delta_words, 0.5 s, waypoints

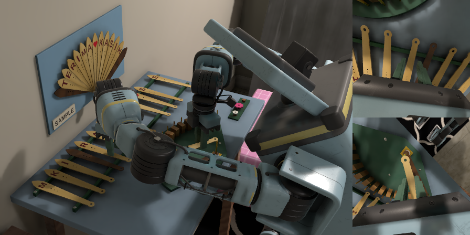R 98 810 1048, 0 100 0, 50 1 -87, 19. L -169 856 1067, 1 100 1, -42 1 -91, 30. Base. Camera 1700, 2 57 82, 100 -3 0

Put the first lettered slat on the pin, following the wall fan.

R right 7 down 29 away 5 tipaway 0 close 6 L right 0 B500500500
